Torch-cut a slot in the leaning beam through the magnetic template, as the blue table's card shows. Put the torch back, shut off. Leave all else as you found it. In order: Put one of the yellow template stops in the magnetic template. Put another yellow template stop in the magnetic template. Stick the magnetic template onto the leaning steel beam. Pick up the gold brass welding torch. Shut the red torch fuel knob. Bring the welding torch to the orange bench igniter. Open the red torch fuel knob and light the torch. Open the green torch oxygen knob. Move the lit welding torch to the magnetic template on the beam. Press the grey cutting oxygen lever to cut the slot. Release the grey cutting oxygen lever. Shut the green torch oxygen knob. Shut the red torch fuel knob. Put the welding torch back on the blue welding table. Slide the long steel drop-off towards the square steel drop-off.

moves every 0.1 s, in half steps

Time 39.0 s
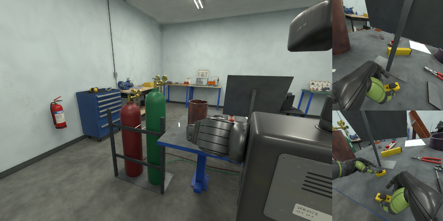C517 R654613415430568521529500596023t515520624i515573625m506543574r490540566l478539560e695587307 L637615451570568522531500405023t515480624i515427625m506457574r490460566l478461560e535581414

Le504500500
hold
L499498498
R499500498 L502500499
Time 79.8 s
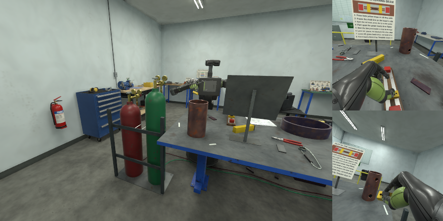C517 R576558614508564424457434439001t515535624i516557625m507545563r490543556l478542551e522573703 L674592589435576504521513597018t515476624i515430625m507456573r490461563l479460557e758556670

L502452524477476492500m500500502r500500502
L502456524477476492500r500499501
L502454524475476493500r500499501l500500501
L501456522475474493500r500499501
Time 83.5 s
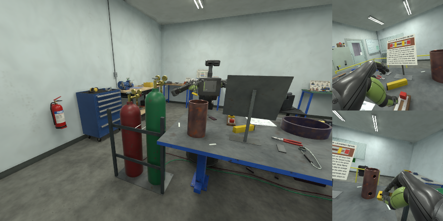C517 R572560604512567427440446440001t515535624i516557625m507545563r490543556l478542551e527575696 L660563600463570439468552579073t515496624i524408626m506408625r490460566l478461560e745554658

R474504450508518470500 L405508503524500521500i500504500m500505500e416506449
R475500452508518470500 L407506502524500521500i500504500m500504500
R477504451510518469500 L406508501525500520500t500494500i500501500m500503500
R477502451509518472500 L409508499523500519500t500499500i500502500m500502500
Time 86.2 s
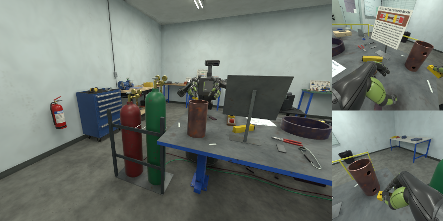C517 R567563573532569435411498455001t515535624i516557625m507545563r490543556l478542551e545572673 L617569599439571466451500587063t515492624i524415626m506414625r490460566l478461560e705559649

B492484556
B491481565
B490479571
B490479574
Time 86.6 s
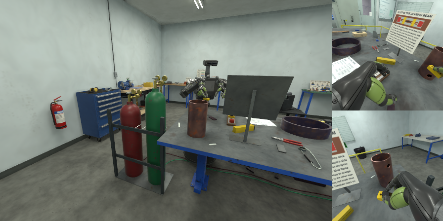C517 R592563566543569442421499439001t515535624i516557625m507545563r490543556l478542551e552572660 L636569601446571455435500576063t515492624i524415626m506414625r490460566l478461560e714559666

B490478576
B489478578
Rt505531486i508464478 B489479576
B490480571
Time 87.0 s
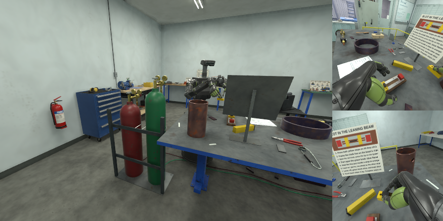C517 R625563564556569454437499422001t515535624i516557625m507545563r490543556l478542551e564572646 L659569608458571444420500560063t515492624i524415626m506414625r490460566l478461560e720559690

B491481565
B492483557
B493486549
B495490538
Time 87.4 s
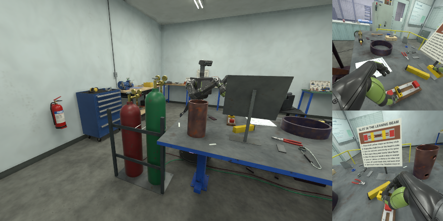C517 R649563567563569464451499413001t517535624i516557625m507545563r490543556l478542551e575572638 L675569617469571437410500545063t515492624i524415626m506414625r490460566l478461560e721559708

B496493527
B498496514
Rt502531486
hold
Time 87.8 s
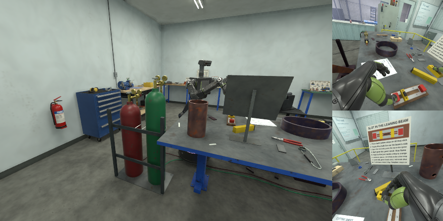C517 R656563569565569467456498410001t517534624i516557625m507545563r490543556l478542551e579572635 L680569620472571435408500540063t515492624i524415626m506414625r490460566l478461560e721559713

hold
hold
hold
R500528504
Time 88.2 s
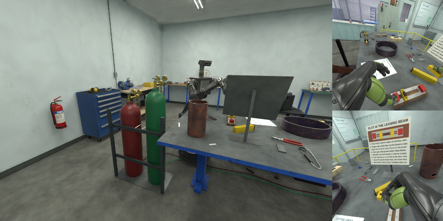C517 R656563569565569467456499410001t517535624i516557625m507545563r490543556l478542551e578572635 L680569620472571436408500540063t515492624i524415626m506414625r490460566l478461560e721559713

R499562503
R499586503
R499590503
R499586503e482538517
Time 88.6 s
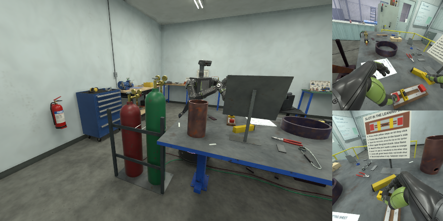C517 R656580569565569467456499410001t517534624i516557625m507545563r490543556l478542551e575581639 L680569620472571436408500540063t515492624i524415626m506414625r490460566l478461560e721559713

R499578503
R498564504
R499558505
R499544503
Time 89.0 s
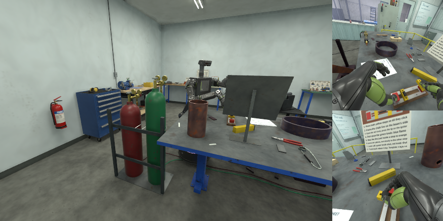C517 R655596569565569467456499410001t517534624i516557625m507545563r490543556l478542551e572588642 L680569620472571436408500540063t515492624i524415626m506414625r490460566l478461560e721559713

R501534502t501531486i508464478
R501516502
hold
hold
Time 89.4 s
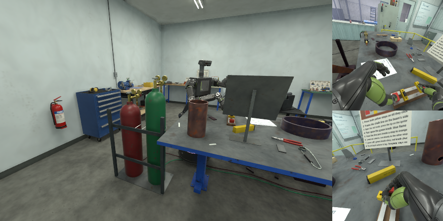C517 R656601569565569467456499410001t516535624i516557625m507545563r490543556l478542551e572590643 L680569620472571436408500540063t515492624i524415626m506414625r490460566l478461560e721559713

hold
hold
R500494504
R501494506
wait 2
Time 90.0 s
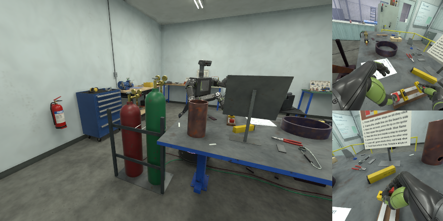C517 R656600569565569467456499410001t516535624i516557625m507545563r490543556l478542551e572590643 L680569620472571436408500540063t515492624i524415626m506414625r490460566l478461560e721559713

hold
R500514500499496503500
R502530499499494505500
R502534499499494505500
R502526499498496504500
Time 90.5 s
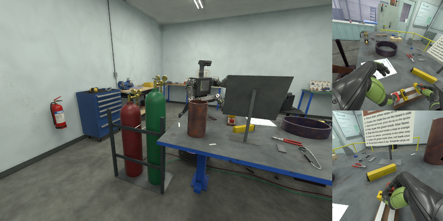C517 R656606569564571469459497409001t516534624i516557625m507545563r490543556l478542551e572591644 L680569620472571436408500540063t515492624i524415626m506414625r490460566l478461560e721559713

R501520502e498502501
R500516504
R499506503
hold
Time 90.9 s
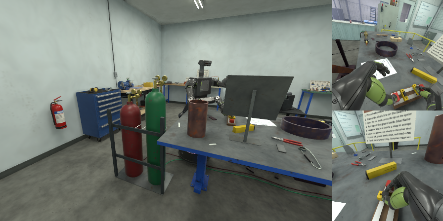C517 R656610569563571469460496408001t516534624i516557625m507545563r490543556l478542551e571592645 L680569620472571436408500540063t515492624i524415626m506414625r490460566l478461560e721559713

hold
R500498504
R500500504501500502500
R498504504
R499504503
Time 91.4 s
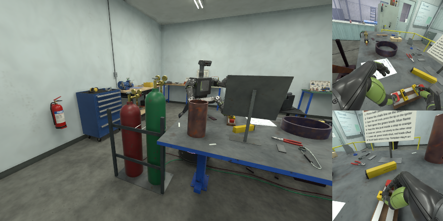C517 R656611569563571470460496408001t516534624i516557625m507545563r490543556l478542551e571592645 L680569620472571436408500540063t515492624i524415626m506414625r490460566l478461560e721559713

R499506503
R500506504
R500506504
R502506503
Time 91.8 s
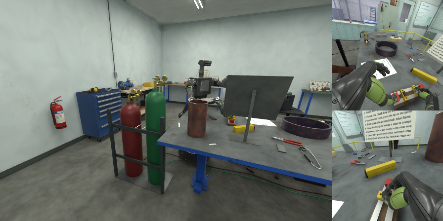C517 R656612569563571469460496408001t516535624i516557625m507545563r490543556l478542551e571593645 L680569620472571436408500540063t515492624i524415626m506414625r490460566l478461560e721559713

R500506504
R500502504
hold
hold
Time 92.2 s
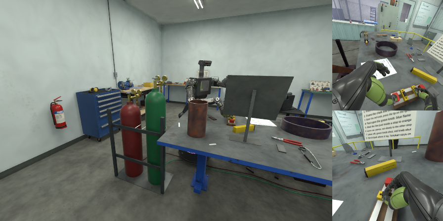C517 R656614569563571469460496408001t515535624i516557625m507545563r490543556l478542551e571593645 L680569620472571436408500540063t515492624i524415626m506414625r490460566l478461560e721559713

hold
R499500503
R499506503
R500510504
R500514504t501531487
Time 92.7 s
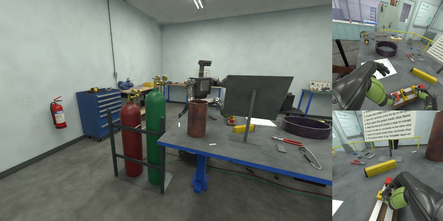C517 R656614569563571469460496409001t516535624i516557625m507545563r490543556l478542551e571594646 L680569620472571435408500540063t515492624i524415626m506414625r490460566l478461560e721559713

R501518502
R501520502
R500522504
R500524504
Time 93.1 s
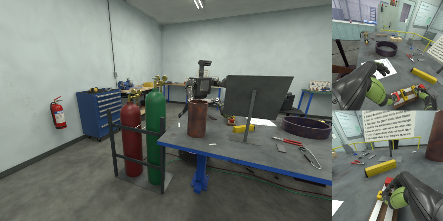C517 R655615569564570468460495409001t516535624i516557625m507545563r490543556l478542551e571594646 L680569620472571435408500540063t515492624i524415626m506414625r490460566l478461560e721559713

hold
R502524503
hold
Rt503534483i506467482
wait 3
R501520502t501518494i503482493
R501518502t500500501i500499500
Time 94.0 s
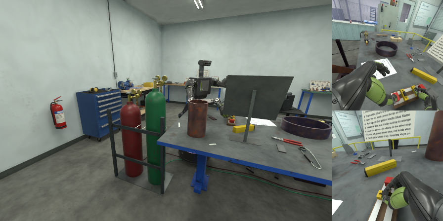C517 R655615569564571469460496409001t518535624i519558626m507545563r490543556l478542551e571594646 L680569620472571435408500540063t515492624i524415626m506414625r490460566l478461560e720559713

R503516501t499497500i499502500
R504512502t498496500i497504500
R499494505t497490499i498511499m500499503r500499502l500499501
R492474507t497488500i498513499m500499505r501496503l501498505
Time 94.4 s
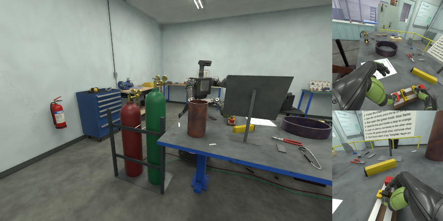C517 R655615569563572470460496408011t517528624i516564625m507544564r490542557l478542551e571594646 L680569620472571436408500540063t515492624i524415626m506414625r490460566l478461560e720559713

R486450508t497491500i498512499m500497506r500499505l500499503
R484434512t498497500i499503500m500499507r500499504l501498506
R485440513t499501500m500500506r500502505
R489448509i500497500m500501505r500499505e490478487
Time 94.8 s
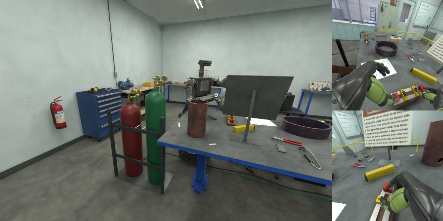C517 R652603571563571469460496409019t515523624i515571625m507543572r490541562l479539558e568591644 L680569620472571435408500540063t515492624i524415626m506414625r490460566l478461560e721559713

R492460507i500498500m500500502r500499504l500500502
R494470506m500500501
R498482504l500500501
Rr500500501
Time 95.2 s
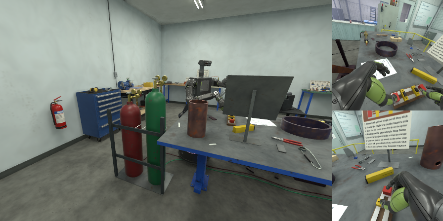C517 R651598571563572469460496408017t515524624i515570625m507543573r490540566l478539559e566588643 L680569620472571436408500540063t515492624i524415626m506414625r490460566l478461560e721559713

R500496504
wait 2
Rt500497501i500505501m499501505
Rt500486502i502514502m498505523
Rt500474501i505527501m498527544
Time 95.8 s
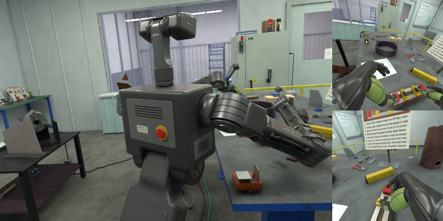C513 R652591520510572569599496489030t515516626i516579627m505544587r490540566l478539559e609582418 L596562533570571493490500401063t515492624i524415626m506414625r490460566l478461560e495552544

Rt501472499i505529498m500551545
Rt500476497i504518498m501559528
Ri505511497m501536508
Rm501519500
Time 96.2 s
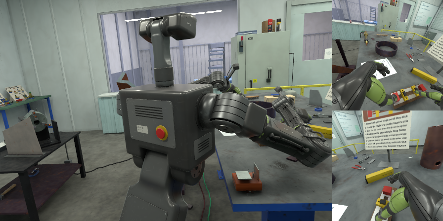C513 R652591520510572569599496489096t515489623i522604625m506601625r490540566l478539559e609582418 L596562533570571493490500401063t515492624i524415626m506414625r490460566l478461560e495552544

Ri502503499
Rm500504500
R498498500500498500500t500508501i500494501m500494500
R498496502493492495500t500516501i500483501m500488500 L498504500
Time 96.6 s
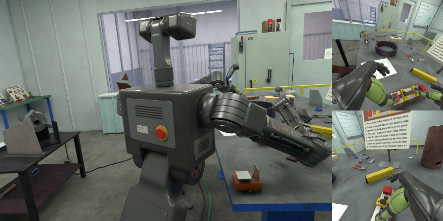C513 R652591521509572569599496491096t515492624i524602625m506603625r490540566l478539559e609582418 L596562533570571493490500401063t515492624i524415626m506414625r490460566l478461560e495552544

R500494502485486489500t500515501m500488500 L500512500
R501494504481482486500t500513500i500487500m500488500 L502516498
R499496506478480484500t500506500m500490500 L502516498
R499496506478478482500t500504500m500495500 L502518498
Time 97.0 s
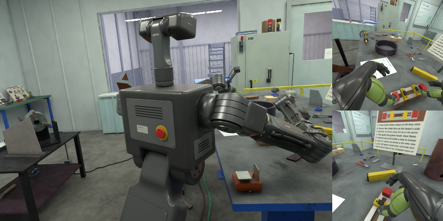C513 R652591521509579560599486504067t515506624i524587625m506589625r490540566l478539559e611578419 L597565533570571493490500401063t515492624i524415626m506414625r490460566l478461560e495554544

R501494504477476480500t500503500m501500500 L502520498
R501494504476476483500t500501500m500498500 L502522498
R499494504476478483500 L502522500
R499496506478478482500 L504524499
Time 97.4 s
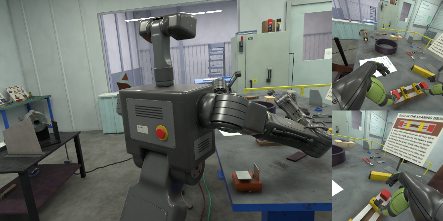C513 R653591522512588546593474527063t515508624i524586625m506586625r490540566l478539559e613574420 L599571533570571493490500401063t515492624i524415626m506414625r490460566l478461560e496557543

R499496506478478482500e508476507 L504524499
R499496504478478482500 L503522497500498500500
R499494504478478482500 L502520498
R497496507476478483500 L502522498
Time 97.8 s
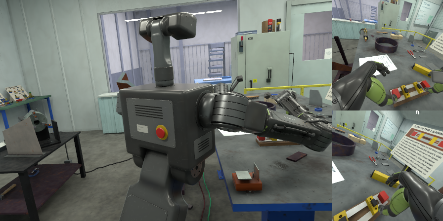C513 R654591523517593533583468546062t515508624i524586625m506586625r490540566l478539559e614570421 L600577533570571493490500400063t515492624i524415626m506414625r490460566l478461560e496560542

R497496507476478483500 L502520498500500498500e502506498
R497496507478478482500 L502518498
R497496505478476482500 L502516500
R497496505478476482500 L502518498
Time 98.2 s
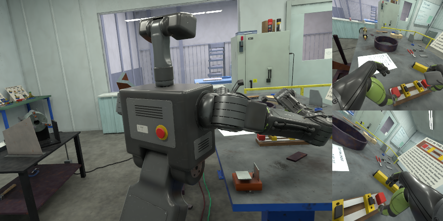C513 R654591524526595520568468566062t515508624i524586625m506586625r490540566l478539559e615566423 L601581532570571493490500400063t515492624i524415626m506414625r490460566l478461560e496562541

R499496504478478482500 L502518500
R499496506478478482500 L502516500
R497498507476478483500 L502514500
R497498505476478483500 L500514498
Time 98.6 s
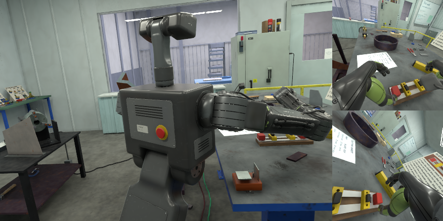C513 R655591525535593510554471579062t515508624i524586625m506586625r490540566l478539559e615563426 L602585532570571493490500400063t515492624i524415626m506414625r490460566l478461560e497564540

R497496505478478482500 L500514498
R497498503478478482500 L500512498
R497498505478478482500 L500510500
R497498505478478482500e501480514 L500510500
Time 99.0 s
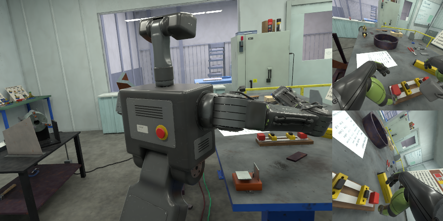C513 R655591526548588501534481592062t515508624i524586625m506586625r490540566l478539559e615560428 L603588532570571493490500400063t515492624i524415626m506414625r490460566l478461560e497566540

R497498505478478484500 L500510498
R498496502478480484500 L500508498
R498498502481482486500 L500508498500498500500
R498498502483484487500 L500508498
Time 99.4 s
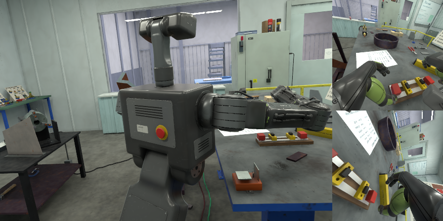C513 R656591526557582496520491598062t515508624i524586625m506586625r490540566l478539559e615557430 L603590532570571494491500400063t515492624i524415626m506414625r490460566l478461560e497567539

R496498501485486489500 L500506498
R496498501488488490500 L500504500
R497498503490490492500 L498504500
hold
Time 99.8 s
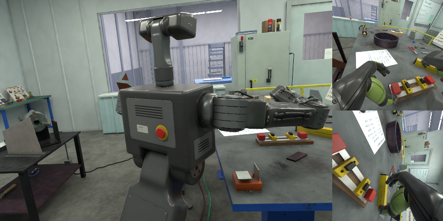C513 R656591527564577494509500600062t515508624i524586625m506586625r490540566l478539559e615555431 L604592532570571494491500400063t515492624i524415626m506414625r490460566l478461560e498568538

hold
R498496498500500500500
L498498498
R498500498 L498500498e502494502
R503520497 L508518500
R514542497 L521538502500502498500
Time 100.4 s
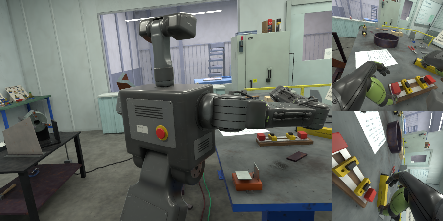C513 R657593527564577494509500600062t515508624i524586625m506586625r490540566l478539559e615556431 L605594532570571494491500400063t515492624i524415626m506414625r490460566l478461560e498568538

R520554498 L530552498
R522554497 L531552500
R522548495 L526544498500502500500e520514477
R518538496 L522536497e518508480
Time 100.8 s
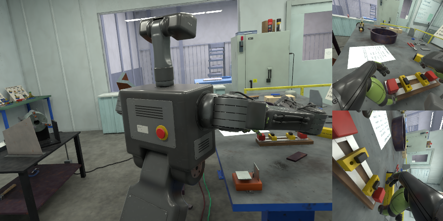C513 R662605526564577494510500600062t515508624i524586625m506586625r490540566l478539559e614561432 L612605532570571492490500401063t515492624i524415626m506414625r490460566l478461560e502573533

R514526497 L516526497e517506482
R510520498 L510520498
R503510497 L506508499
L500502498
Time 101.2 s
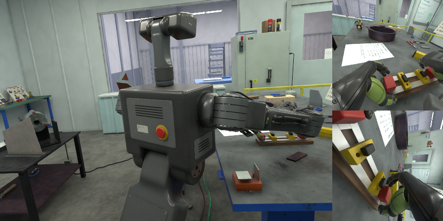C513 R665611526564577494509500600062t515508624i524586625m506586625r490540566l478539559e613563433 L615610531570571492489500401063t515492624i524415626m506414625r490460566l478461560e505574530

R498496498
hold
Rt500505500i500495500m500495500 Lt500495500i500504500m500505500
hold
Rt500505500i500495500m500495500 Lt500495500i500504500m500505500
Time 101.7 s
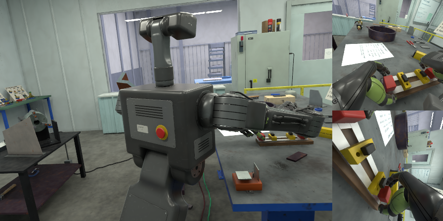C513 R665610526564577494510500600056t515511624i524582625m506582625r490540566l478539559e613563433 L615610531570571492489500401056t515489624i524418626m506418625r490460566l478461560e504574530

Rt500504500i500495500m500495500 Lt500496500i500505500m500505500
Rt500504500i500495500m500495500 Lt500496500i500505500m500505500
Rt500504500i500495500m500495500 Lt500496500i500505500m500505500
Rt500504500i500495500m500495500 Lt500496500i500506500m500505500
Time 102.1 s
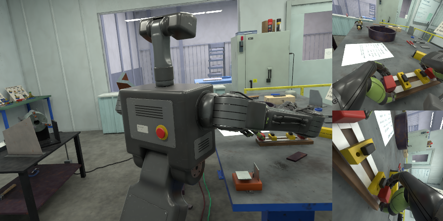C513 R665610526564577494510500600047t515515624i524577625m506577625r490540566l478539559e613563433 L615610531570571492489500401048t515485624i524422626m506423625r490460566l478461560e504574530

Rt500504500i500495500m500495500 Lt500496500i500506500m500505500
Rt500504500i500495500m500495500 Lt500496500i500503500m501500500
Rt500504500i500495500m501500500 Lt500496500i500499500m500499500
Rt499500500i500501500m500501500 Lt500496500
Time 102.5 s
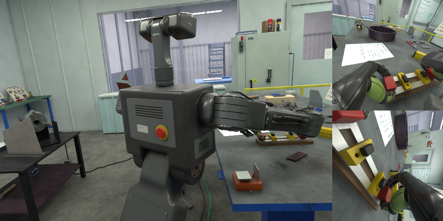C513 R665610526564577494509500600038t515519624i524572625m506572626r490540566l478539559e613563433 L615610531570571492489500401040t515480624i524427626m507425625r490460566l478461560e504574530

Rt500509498i500496499m500495498r500500499 Lt500497499i500503499m500502499
Rt501519496i499491498m499489497r500500497l501500498 Lt501487497i499510498m500508498r500500498l501500498
Rt503528492i498485496m499485495 Lt502477494i499515497m500513497r500500497
Rr500500497l501501497 Lt502473492i498516497m499513496l501500497
Rt503527492i498485496m500485495r500500497 Lr500500497
Rl501501498 Lt502472491i498515496m499513496r500500497l500500498
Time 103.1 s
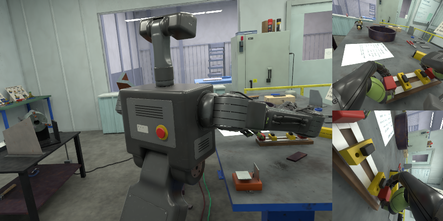C513 R665611526564577494509500600034t515522624i523571625m506571625r490540562l479540556e613563433 L615610531570571492489500401034t515478624i523428626m506428625r491460563l479461557e505574530

Rr500500497l500500498 Ll500500498
Rl500500498 Lt503472492r500500497l500500498
R496494499r500500497l500500498 L496494501
R496476499 L496476501r500499497l500499498
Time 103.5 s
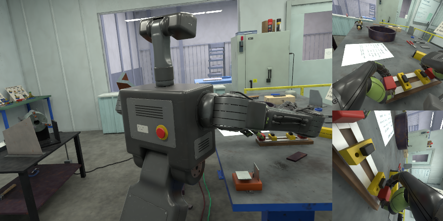C513 R665610526564577494510500600034t516522624i523571625m507571625r490540559l479540554e613563433 L615610531570571492489500401034t515478624i523429625m506428625r491460559l479460554e504574530

R496452499r500501498l500501498 L498454498
R496426499 L498428498
R494414499e509460504 L494412499r499499499l500499498e507458515
R490408500500502502500t501528492m499486496r500501499l500501499e507456505 L492406500500502500500e506452517
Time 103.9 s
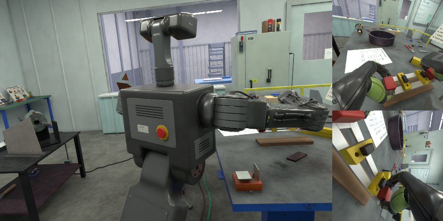C513 R665598526564577494509500600034t516522624i523571625m507571625r490541558l478541552e615557431 L615597531570571492489500401034t514478624i523429625m506428625r491459557l479459553e505569533

R485412497503506503500e505462505 L488408503502504502500e503454516
R472424496506510507500 L476410511506510507500r500499499l500499499e493450524
R458436493508516510500i499486497r499501499l500500499 L463412518509516512500e479444533
R443456492510520516500 L452424523510520516500e471446535
